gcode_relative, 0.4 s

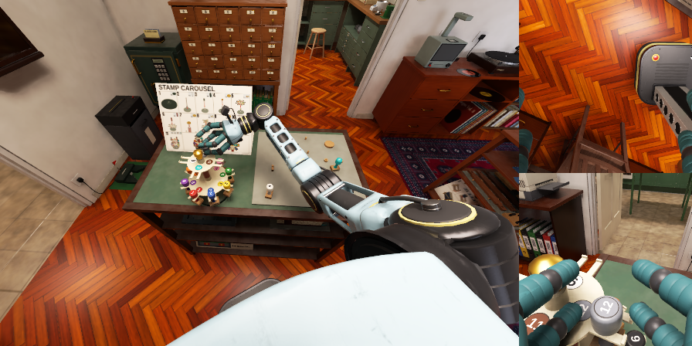R 591 -54 220, 13 96 -26, 99 -13 0, 37, tips 19 -26 131, 19 27 131, -19 26 131, -19 -26 131. L 292 450 398, 0 0 -100, 0 -100 0, 112, tips 19 66 131, 19 -66 131, -19 -66 131, -19 66 131. Base. Head -26 52. Camera 120 -31 622, 55 -27 -79, -44 -90 0

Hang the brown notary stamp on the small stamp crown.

T1 G91 G1 X-10.7 Y-39.0 Z22.9 A-0.8 B-0.2 C0.9 S36.5
